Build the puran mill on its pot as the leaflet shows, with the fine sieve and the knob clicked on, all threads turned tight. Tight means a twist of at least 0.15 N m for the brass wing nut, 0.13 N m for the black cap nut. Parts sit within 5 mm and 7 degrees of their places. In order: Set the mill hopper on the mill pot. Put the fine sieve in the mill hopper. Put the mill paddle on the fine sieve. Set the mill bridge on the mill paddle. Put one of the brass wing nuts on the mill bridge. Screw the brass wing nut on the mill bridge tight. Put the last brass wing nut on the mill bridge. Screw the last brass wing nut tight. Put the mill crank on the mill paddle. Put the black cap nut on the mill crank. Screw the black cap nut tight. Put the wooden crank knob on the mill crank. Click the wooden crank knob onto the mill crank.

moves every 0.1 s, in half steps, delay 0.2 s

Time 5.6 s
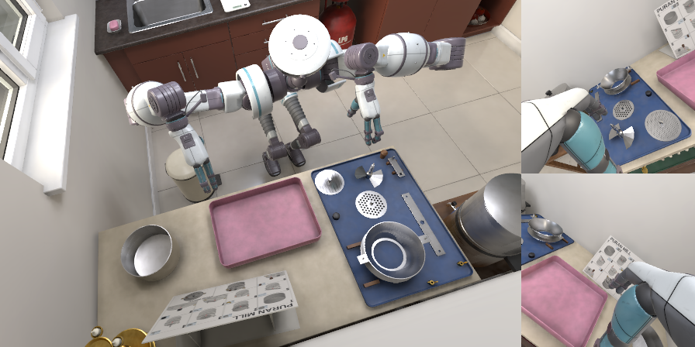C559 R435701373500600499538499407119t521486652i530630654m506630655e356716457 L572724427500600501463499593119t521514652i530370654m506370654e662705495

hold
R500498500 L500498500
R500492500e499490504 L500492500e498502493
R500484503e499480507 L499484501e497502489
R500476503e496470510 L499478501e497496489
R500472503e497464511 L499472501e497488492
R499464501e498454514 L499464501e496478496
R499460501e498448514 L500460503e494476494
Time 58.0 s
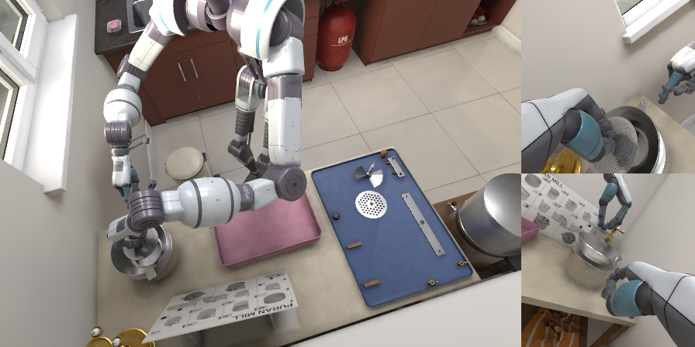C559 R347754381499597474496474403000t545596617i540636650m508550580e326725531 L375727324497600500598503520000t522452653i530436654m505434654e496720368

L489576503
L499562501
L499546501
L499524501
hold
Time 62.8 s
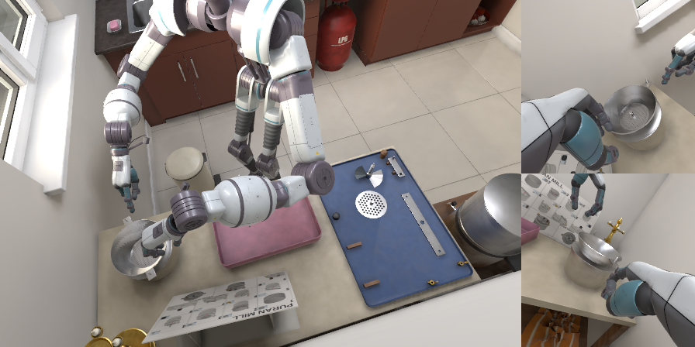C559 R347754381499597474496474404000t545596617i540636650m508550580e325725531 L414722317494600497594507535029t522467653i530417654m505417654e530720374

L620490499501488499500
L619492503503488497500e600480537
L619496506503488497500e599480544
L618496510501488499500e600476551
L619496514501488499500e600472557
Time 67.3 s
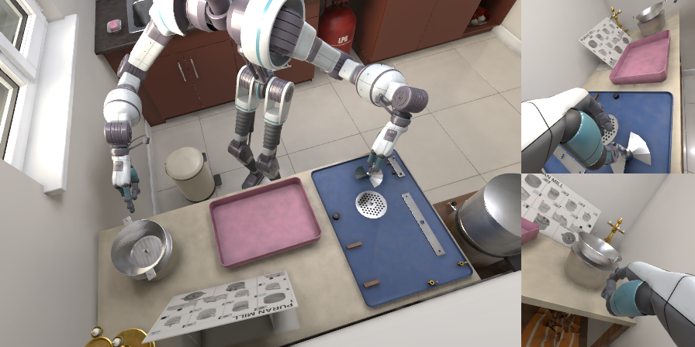C559 R347754381499597474496474403000t545596617i540636650m508550580e325725531 L587750403500600500549500587029t522467653i530417654m505417654e561730521

L500526500e484512499
L500516500
L500510500
hold
hold
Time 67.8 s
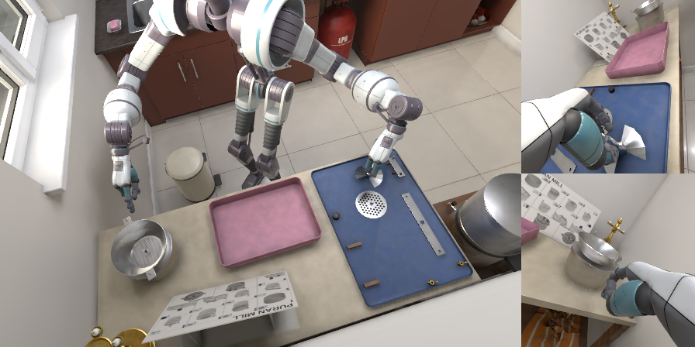C559 R347754381499597474496474403000t545596617i540636650m508550580e325725531 L587756403500600500549500587029t522467653i530417654m505417654e557732521

hold
Lt500496500i500503501m500503501
Lt500495500i500504501m500504501
Lt500495500i500505500m500505500
Lt500495500i500507500m500506500
Lt499495500i500507500m500506500
Lt499495500i500507500m500505500
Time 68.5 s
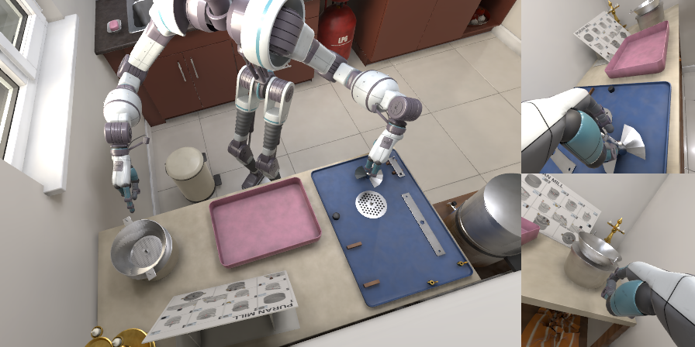C559 R347754381499597474496474403000t545596617i540636650m508550580e325725531 L587757403500600500549500587018t522461653i530423655m505423655e557732521

Lt500495500i500508500m500506500
Lt500495500i500507500m500506500
Lt500499500i500502499m500506500
L500500500t500498499i500505498m500501499
Lt501493498i499507498m500501499
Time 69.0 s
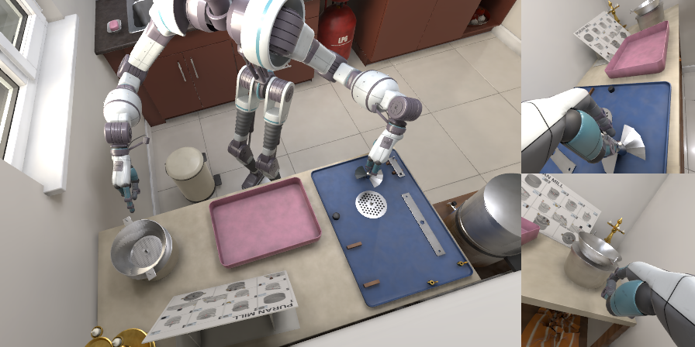C559 R347754381499597474496474403000t545596617i540636650m508550580e325725531 L587757404500600500549500587005t521457654i530431656m505432655e557732521

Lt501489497i499509498m501501499
L500496500m501502499
L500492500
L500486500t502490497
L500478500
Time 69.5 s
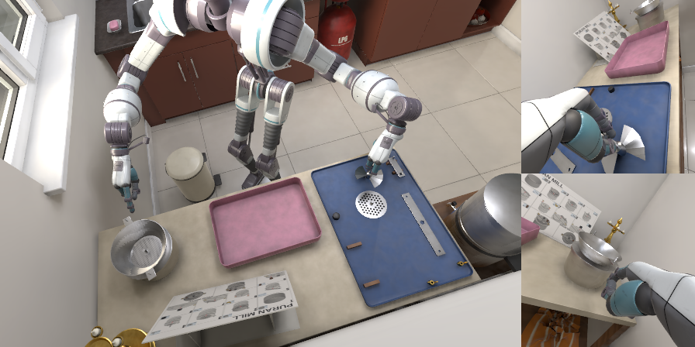C559 R347754381499597474496474403000t545596617i540636650m508550580e325725531 L587756404500600500549500587003t521456654i530433656m506431655e557732521

L500468500
L500458500
L500454500t502489497i500509497m500504498
L501458499t502488496i500509496e518490492
L501470499i499510496
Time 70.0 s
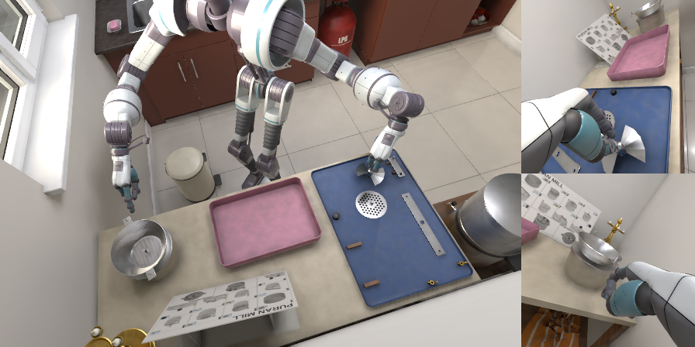C559 R347754381499597474496474403000t545596617i540636650m508550580e325725531 L587749404500600500549500587003t521455653i530433656m506431655e561729521

L500484500i499508497
Lm500505498
hold
hold
L499484499
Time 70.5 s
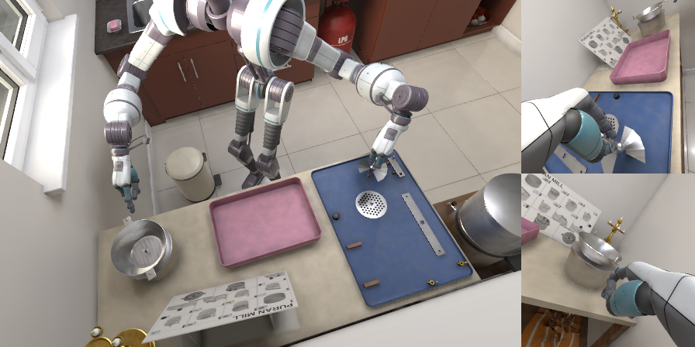C559 R347754381499597474496474403000t545596617i540636650m508550580e326725531 L587744404500600500549500587001t521454653i530435655m505431655e563728521

L497464494
L490436482
L479418467500498500500e549486463
L462412447e557492443
L450420433499496501500
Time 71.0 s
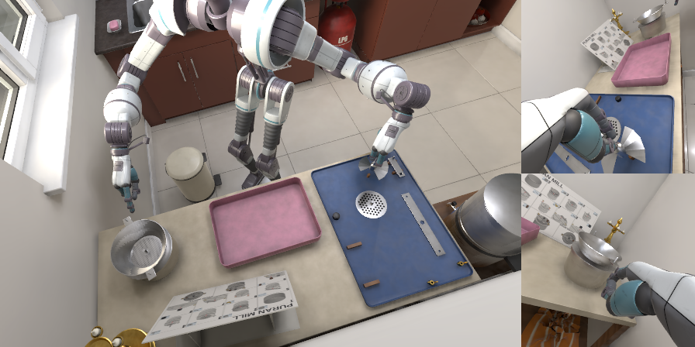C559 R347754381499597474496474403000t545596617i540636650m508550580e326725531 L585735401500600500549500587000t521454653i530435655m505431655e569726517

L439432422
L433442420499496501500
L429452418
L423458418499498501500
L417462418499498501500e539496396
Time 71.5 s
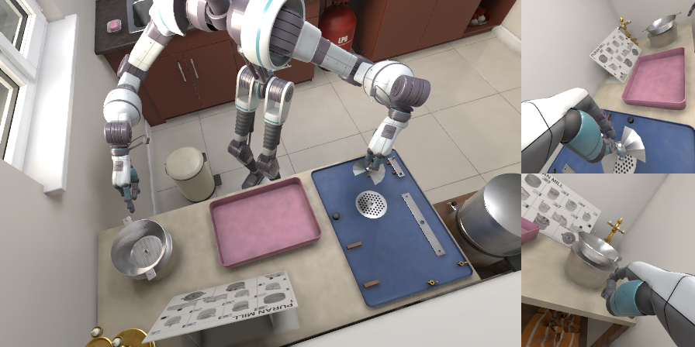C559 R347754381499597474496474403000t545596617i540636650m508550580e326725531 L571718383500600500546500589000t521454653i530435655m505431655e584723497

L416466420499496501500e531496392
L413470423
L412474424499496501500
L408476426
L405480429
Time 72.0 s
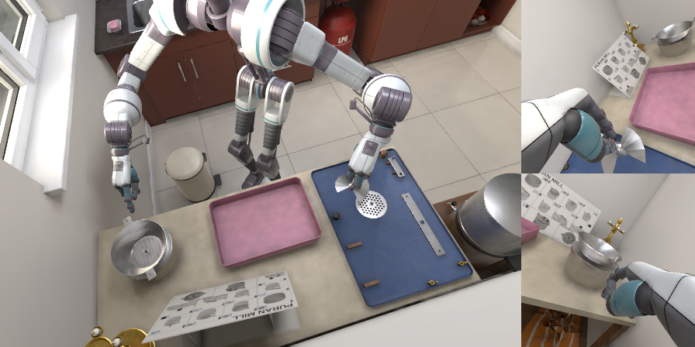C559 R347754381498597474496474403000t545596617i540636650m508550580e326725531 L548709361499600500544500590000t521454653i530435655m505431655e593720469

L402482432497498500500i499506498m501506497
L401482436496496502500
L398484439
L395486442497498503500
L394488443499498501500
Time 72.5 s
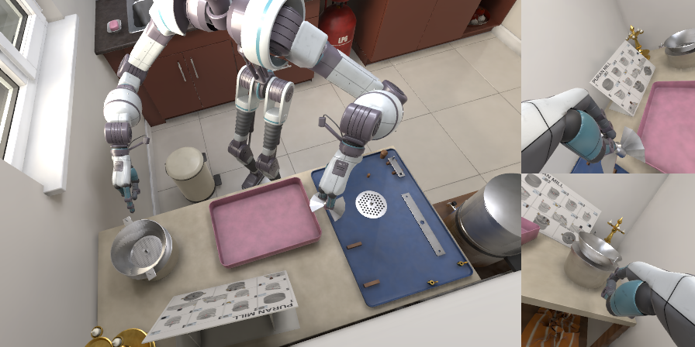C559 R347754380498597474496474403000t545596617i540636650m508550580e326725531 L524705344499600499541501591000t521454653i530435655m505431655e598712441

L394488446499496501500
L391490449
L389490455497498503500
L389492457497498503500e490400388
L392492463497498503500e489380393
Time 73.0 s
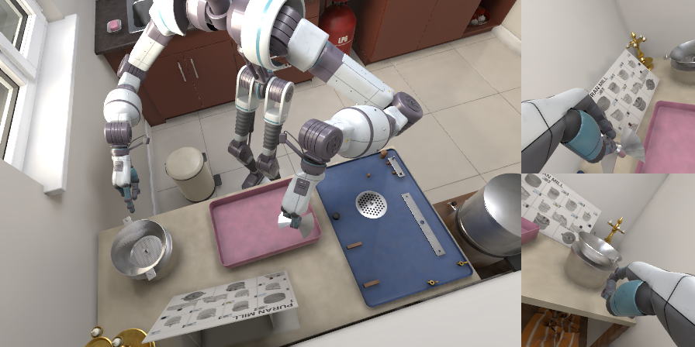C559 R347754380498597474496474403000t545596617i540636650m508550580e326725531 L500702331500600499539501592000t521454653i530435655m505431655e597694410

L419494472e488396420
L449496484e492426454
L467500494e494448472
L473498494
L472498492500498503500e491468475
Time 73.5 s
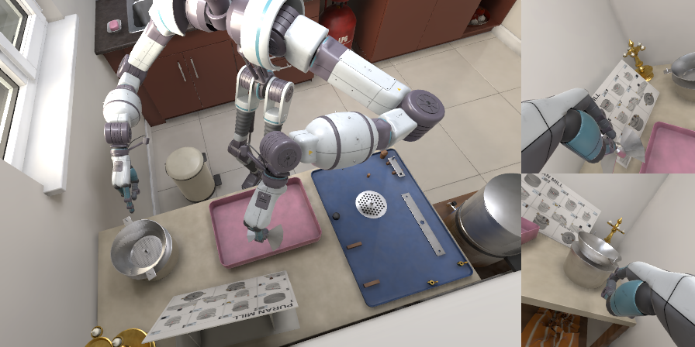C559 R347754380499597474496474403000t545596617i540636650m508550580e326725531 L479701324499600498537502593001t521454653i530435655m505431655e595669392

L470498491e481492474
L469500492e474524475
L467498491499500501500e463552475
L453498491e440590467
L437498487
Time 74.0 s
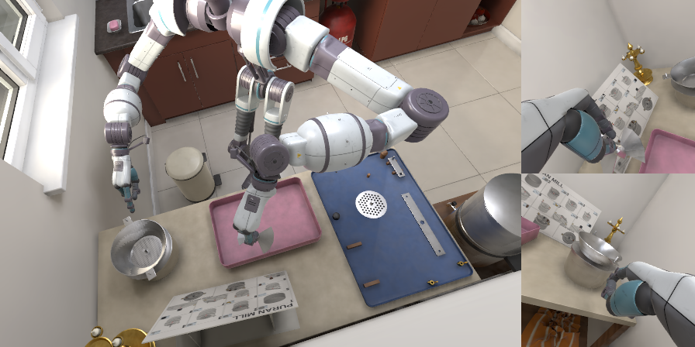C559 R347754380499597474496474403000t545596617i540636650m508550580e325725531 L472701322498600498536503593000t521454653i530435655m505431655e590670385

L425500486500498500500
L410498484
L394498487499498499500
L381498489497498500500
L378500492497496500500
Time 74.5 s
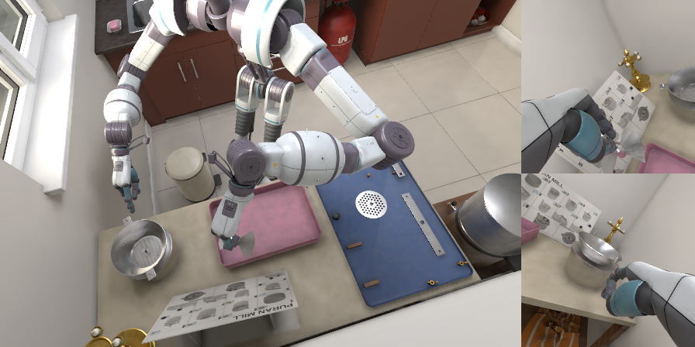C559 R347754380498597474496474403000t545596617i540636650m508550580e326725531 L455701318498600498535503594000t521454653i530435655m505431655e565692372

L378502494
L380504499499498501500
L380504501499498501500
L383506504499496501500e381516475
L381508508497496500500e384510480
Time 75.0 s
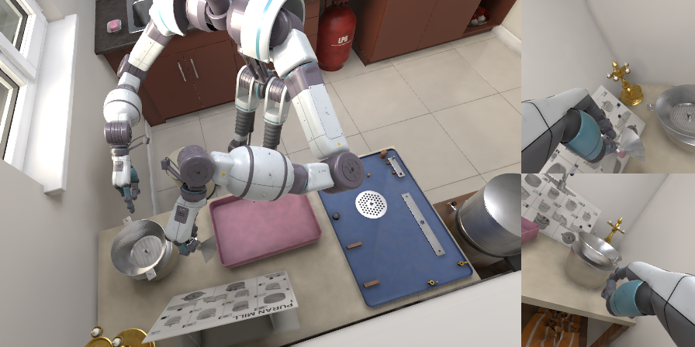C559 R347754380498597474496474403000t545596617i540636650m508550580e326725531 L425702316497600497533503594000t521454653i530435655m505431655e532702361

L381512511e388510487
L383516515499498501500e388510496
L384520517499498501500e394510501
L387528520499496501500e400510507
L390534522e406512512
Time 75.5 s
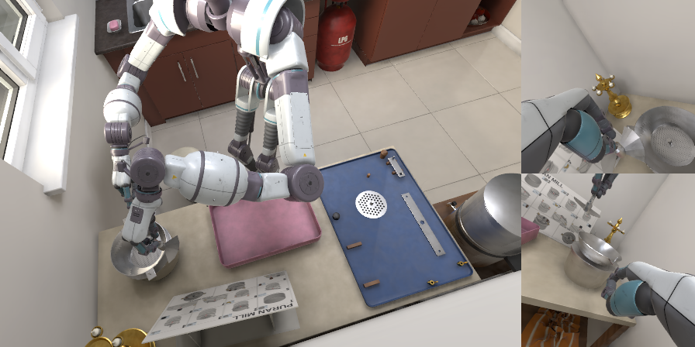C559 R347754381499597474496474403000t545596617i540636650m508550580e325725531 L395705318498600497530504595000t521454653i530435655m505431655e502705358

L407552525499498501500e427520519
L428566520e451526522
L461576512e481530523
L486574503e505532521
L500562500499500501500e515526517
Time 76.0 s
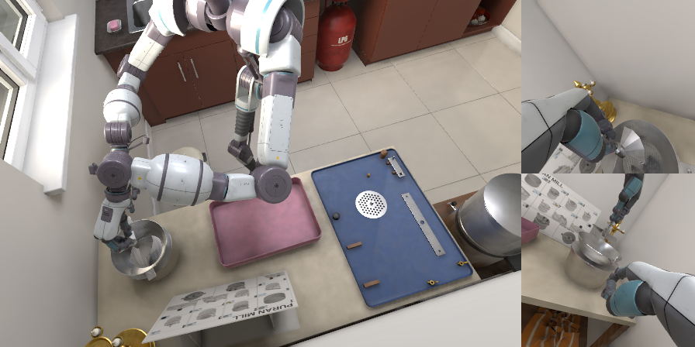C559 R347754381499597474496474403000t545596617i540636650m508550580e325725531 L371717323498600496528504596000t521454653i530435655m505431655e485709362

L503548500e514520511
L501526501
Lm501507496
L500502500
hold
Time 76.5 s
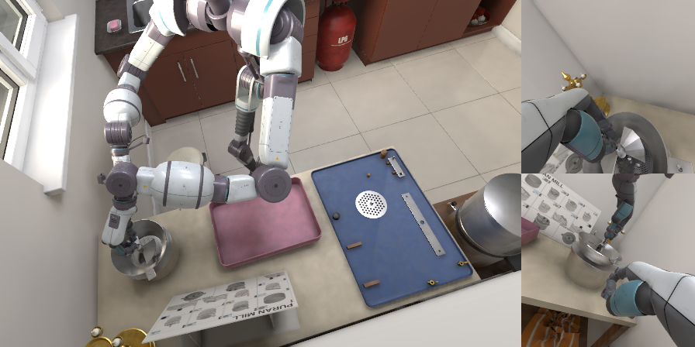C559 R347754381499597474496474403000t545596617i540636650m508550580e325725531 L370730323497600496528505596000t521454653i530435655m505431655e487714365

hold
L501502501499502501500
L502506504499504501500
L503514506499506501500
L502516504
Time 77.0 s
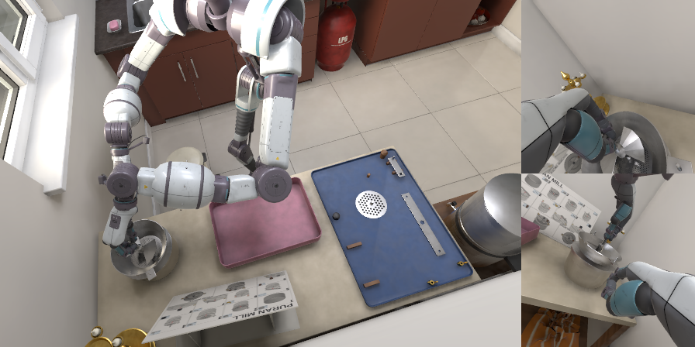C559 R347754381499597474496474403000t545596617i540636650m508550580e325725531 L370731324497600495529506595000t521454653i530435655m506431654e488714365

L501518501
L500520500
L500524500500502500500m500506497
L500530500
L500534500
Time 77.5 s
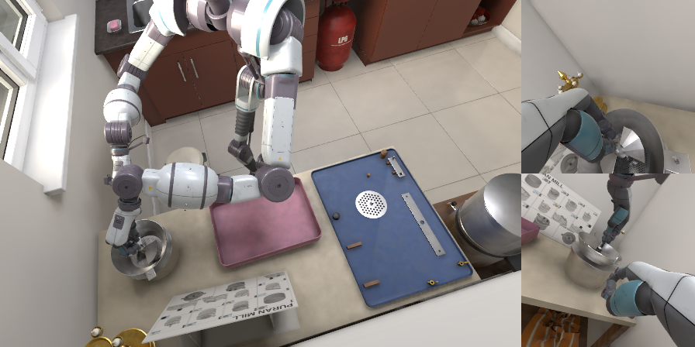C559 R347754381499597474496474404000t545596617i540636650m508550580e325725531 L370733324496600494531507595000t522454653i530435655m506432654e490716366

L500530500
L500524500t499491497i500502499
L500518500
L499518501
hold
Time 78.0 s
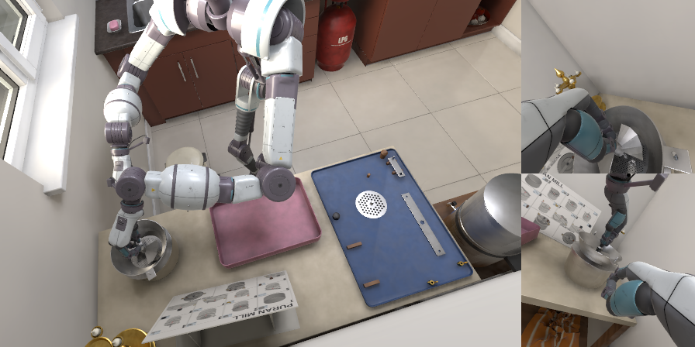C559 R347754381499597474496474403000t545596617i540636650m508550580e326725531 L370737324496600494532507595000t524452652i530438654m505431653e491717367

Lt497492498
hold
hold
L497508497506494497500
L497506494511490494500
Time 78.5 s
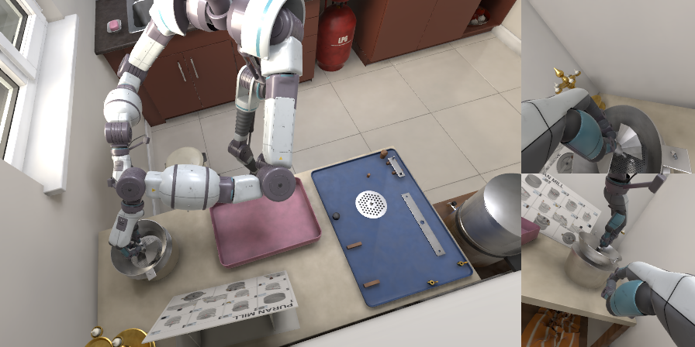C559 R347754381499597474496474403000t545596617i540636650m508550580e325725531 L370737324496600494532507595000t524452653i530437654m505431653e491717367

Lt496491497
L499506501
hold
L500506506
hold
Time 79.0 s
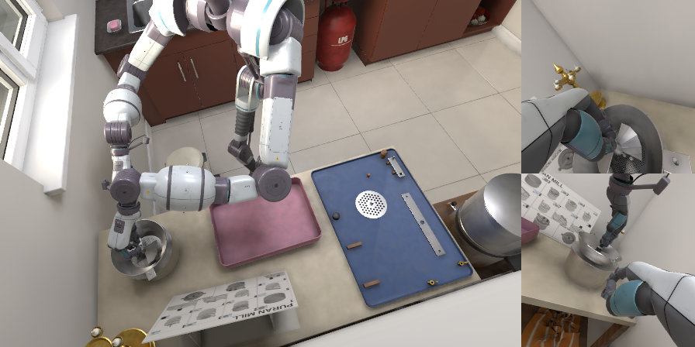C559 R347754381499597474496474403000t545596617i540636650m508550580e325725531 L370737324498600499528502596000t523452653i530438654m505431654e488717367

L494506503
L494506500t495491497
L496502499
L500498497
hold
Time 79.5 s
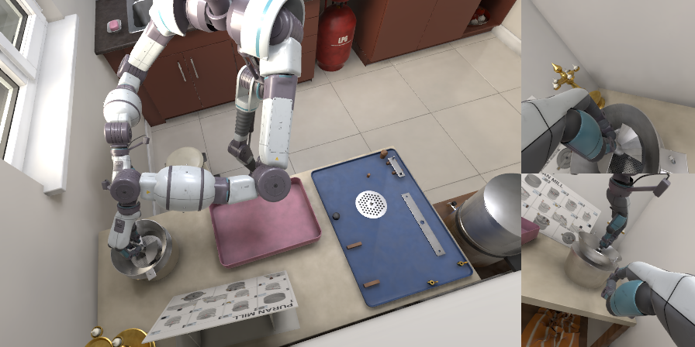C559 R347754380499597474496474403000t545596617i540636650m508550580e325725531 L369738324499600499528501596000t522453653i530438654m505430654e487717367

hold
L503500500i500501500
L501502501
L501504501
L500506500t495491496m502509496
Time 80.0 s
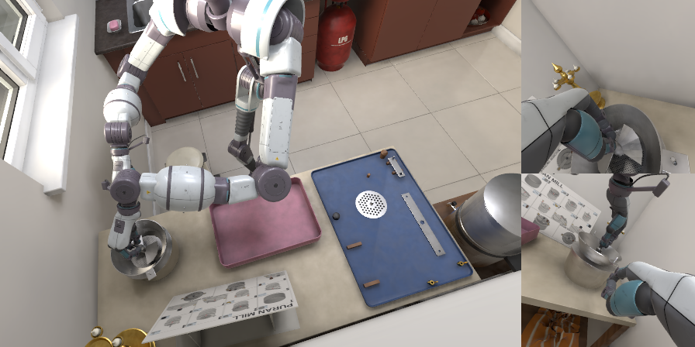C559 R347754380499597474496474403000t545596617i540636650m508550580e325725531 L370738324498600499528501596000t522453653i530438654m505430654e487717367

L500506500
L500508500
L501510501
L501510501e504498498
L500508500
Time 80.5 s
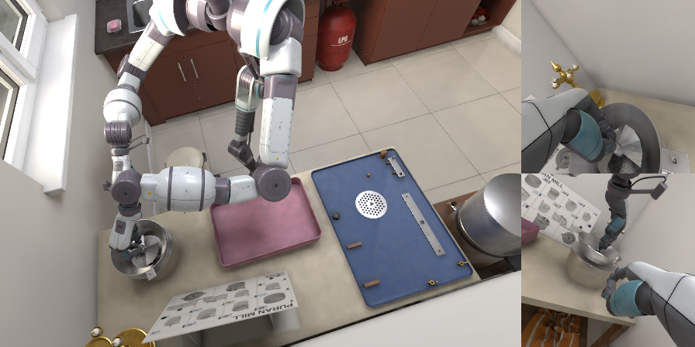C559 R347754381499597474496474403000t545596617i540636650m508550580e325725531 L370740324498600499528501596000t521454653i530438654m506430654e488718368

L500504500
L499506501
hold
hold
hold
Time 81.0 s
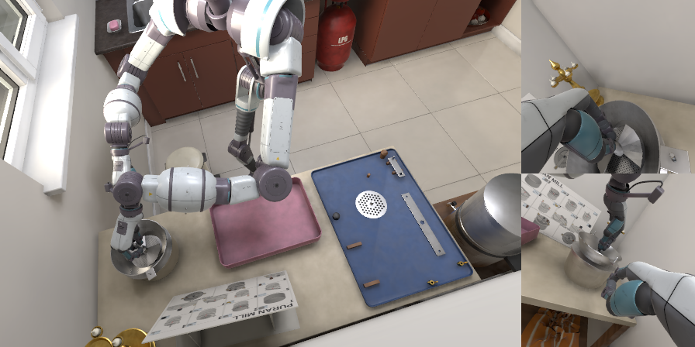C559 R347754381499597474496474403000t545596617i540636650m508550580e325725531 L370742324498600499528501596000t521454653i530438654m506430654e488718368

L500500500499494499500
L500502500496488499500
L499504501493482499500
L499504501493478499500
L499504501494478497500
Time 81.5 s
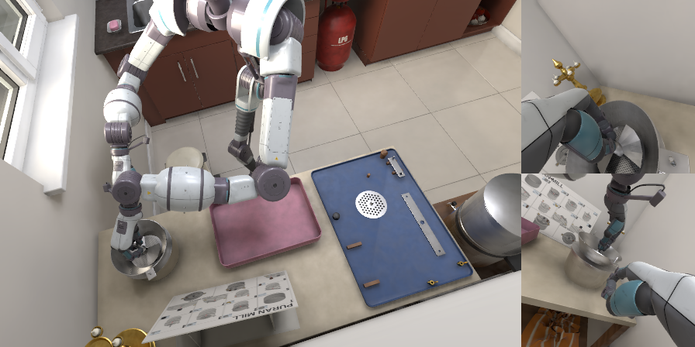C559 R347754381499597474496474403000t545596617i540636650m508550580e325725531 L370742324499600496521504598000t521454653i530439654m506430654e486718369

L499504501494484497500
L500502500496492499500
L500502500
hold
hold
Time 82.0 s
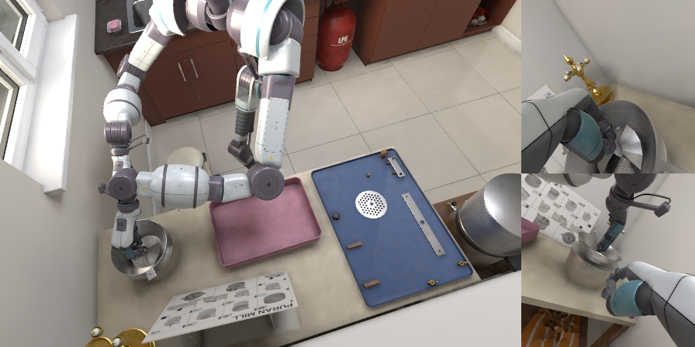C559 R347754381499597474496474403000t545596617i540636650m508550580e325725531 L369743324501600493509507599000t521454653i530439654m506430654e482719370

hold
L500502500t498495498m500504498
Lt500501500m500501500
Li500499500m500499500
hold
Lt500501500i500498500m500499500
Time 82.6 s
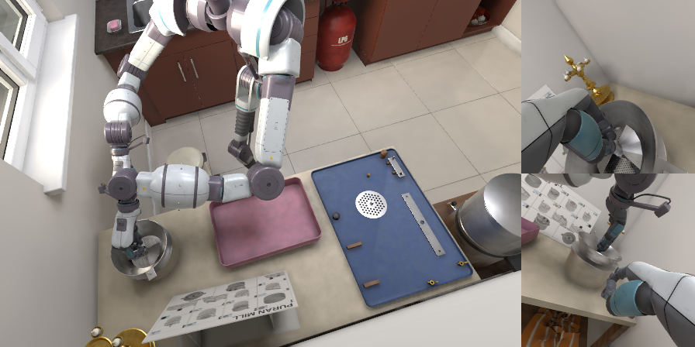C559 R347754381499597474496474403000t545596617i540636650m508550580e326725531 L369743324501600493510507599002t521456653i530439654m506429655e482719370

Li500497500m500499500
Lt500505500i500493501m500495500
Lt500508500i500483500m500491499
Lt500511500i500480500m500489499
Lt500507500i500487500m500494500
Lt500503500i500495501
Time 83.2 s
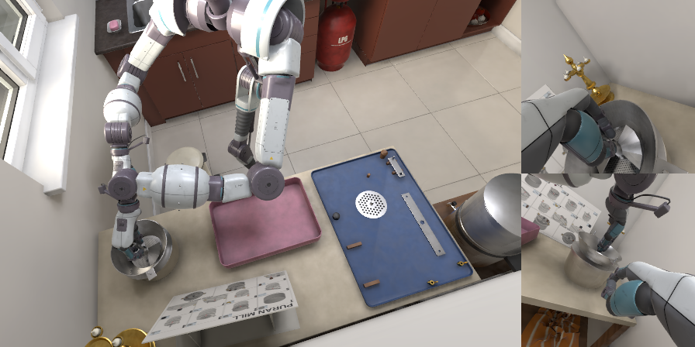C559 R347754381499597474496474403000t545596617i540636650m508550580e325725531 L369743324501600493510507599022t521464653i530423654m506419654e482719370

hold
L500494500m500501500
L500482500
L500462500
L500444500e488476483
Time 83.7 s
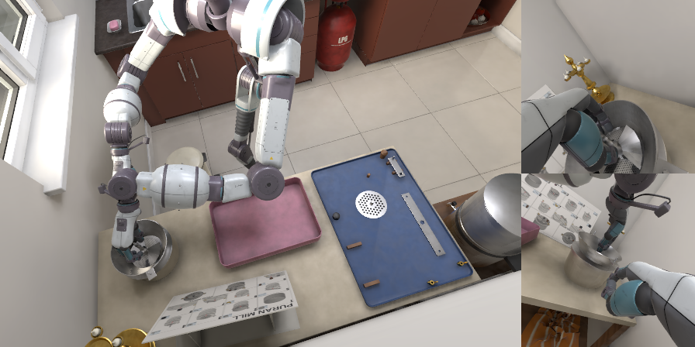C559 R347754381499597474496474403000t545596617i540636650m508550580e325725531 L370742324501600493510507599029t521467653i530418655m506417654e482719370

L500442500e488474483
L500452500e488478486
L500472500
L500488500
hold
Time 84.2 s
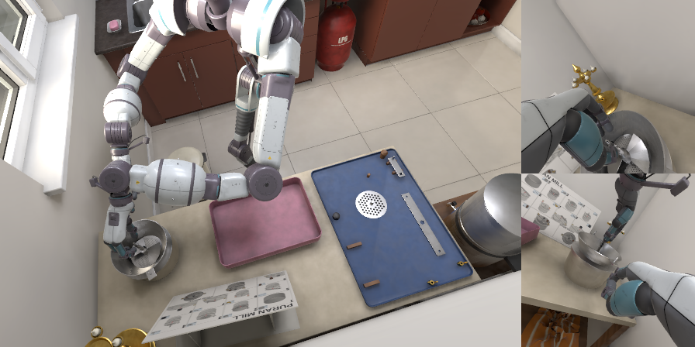C559 R347754381499597474496474403000t545596617i540636650m508550580e326725531 L370730324501600492510507599029t521467653i530418655m506418654e480714367

hold
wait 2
Lt500505502i499493502m500504497
Lt500519503i497478503m501519483
Lt500534502i494467501m502525463
Lt501537498i493462496m502522452
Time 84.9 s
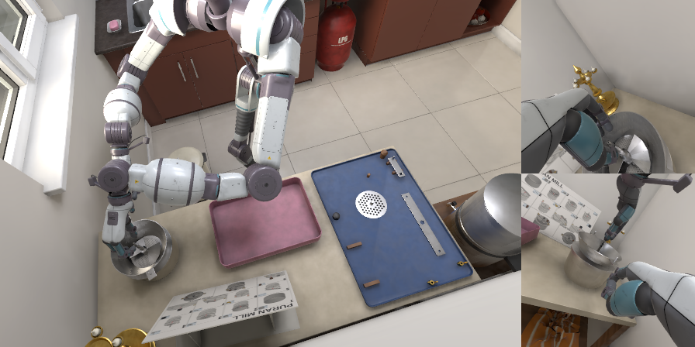C559 R347754381499597474496474403000t545596617i540636650m508550580e325725531 L369730324501600493510507599042t521479656i528403658m506431643e480714367

Lt501528496m502510463
Lt500515496m501501479
Lm500500490
Lm500499494
L503500500t500495501i499502500m500500497
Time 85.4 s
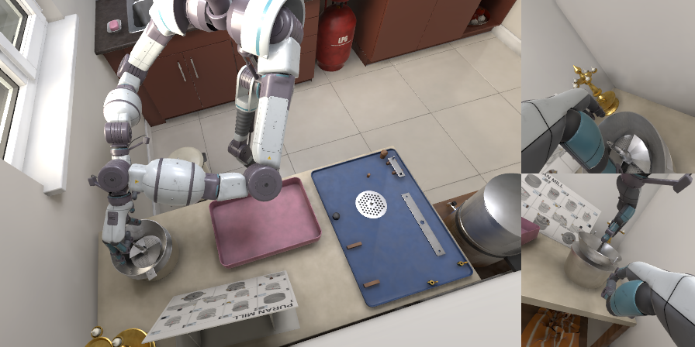C559 R347754381499597474496474403000t545596617i540636650m508550580e325725531 L369730324501600493510507599084t521513652i522371653m508446596e480714367

L516500501500498500500t500492501i499505501
L534502502t500489501i499507501
L565506501503492500500t500489500i500509501
L593506501503486500500t500489500i500510501
L612506499503480500500t500489500i500510500e582514501
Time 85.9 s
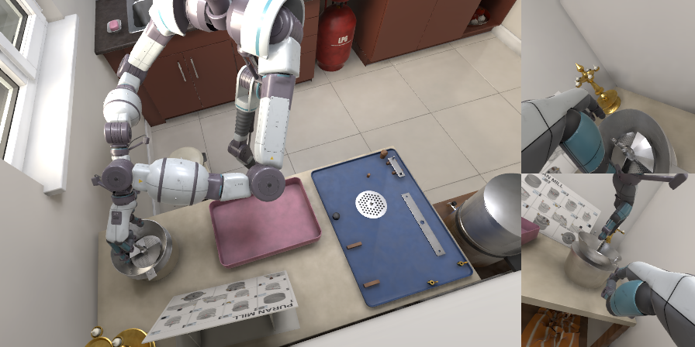C559 R347754381499597474496474403000t545596617i540636650m508550580e325725531 L376730324501600493507507599069t521501653i521379654m508446593e485716367

L620504496504476498500t500494500i500510500e585510501
L621504491506474500500i501500500e585508504
L620502490506474500500t501488500i501508501m500500498e584508508
L620500490504474498500t500499500i500502500m500500501e582502507
L617498490504474498500t500499500i500503500m500500501e594470488
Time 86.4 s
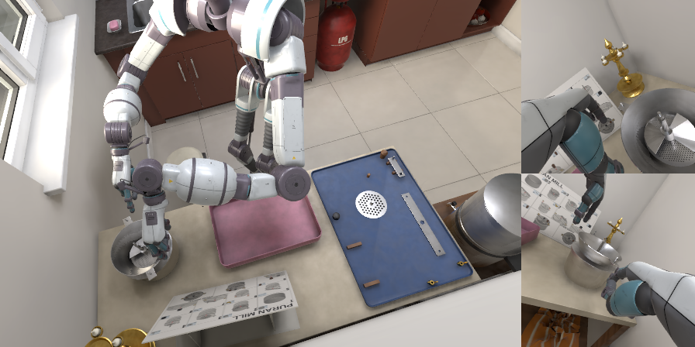C559 R347754381499597474496474403000t545596617i540636650m508550580e325725531 L405731324501600496488504599052t522490653i522390655m508446592e507719368

L619498489506474500500t499500500i499500500m500500501e612432469
L621496486506474500500t500488500i500511500m500500497e621412466
L624496486506474500500t500501500i500501500m500500499e617420482
L624496489506472500500i500499499m500500501e609436496
L623492490504472501500e604446510
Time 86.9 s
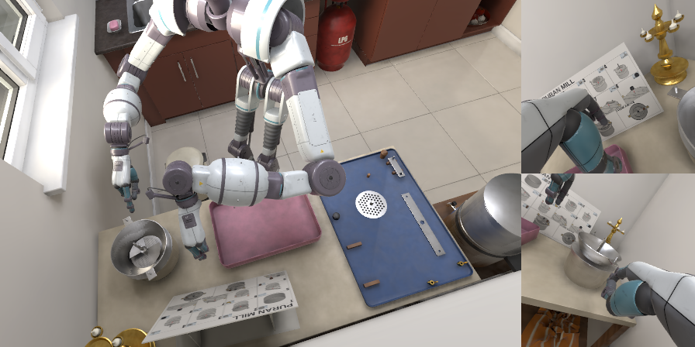C559 R347754381499597474496474403000t545596617i540636650m508550580e326725531 L435730321501600500466501594039t522482653i522399655m508446591e535705364

L621494491506474503500m500500501e601452519
L621492489506474503500e604434519
L623496490506474500500e602428520
L623492493504474501500e597428529
L622492497504474501500e594434537
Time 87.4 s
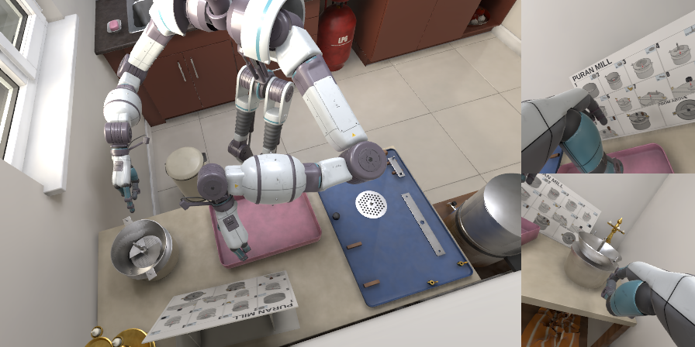C559 R347754381499597474496474404000t545596617i540636650m508550580e325725531 L469729319499600503443497582048t522489653i521395654m508446593e562690368

L622490497504474501500e593426542
L623492499504474501500e590414545
L623494499503474503500e587398547
L623494501503474503500e583378549
L623492504503474503500
